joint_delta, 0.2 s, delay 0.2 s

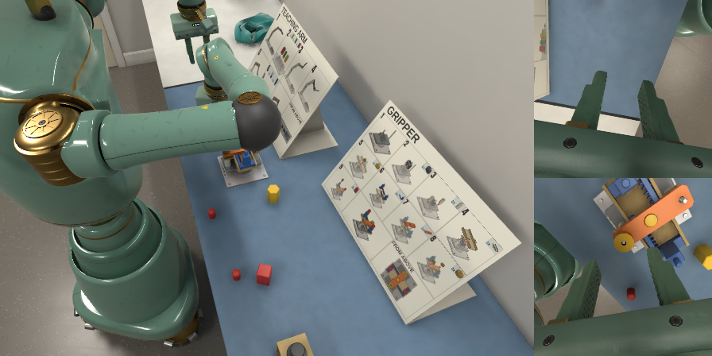R joints 106 18 -102 114 -116 93 1, 382 -27 165, -1 0 -100, 92 -39 -1, 48. L joints 105 48 -84 130 140 -118 33, 373 174 259, 0 1 -100, -100 0 0, 33. Torso joints 288. Base. Camera 260 -754 847, 20 61 -77, 95 -31 0

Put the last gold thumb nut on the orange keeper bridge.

R500500500497502500493500 L499501500499499500498500 B501500505
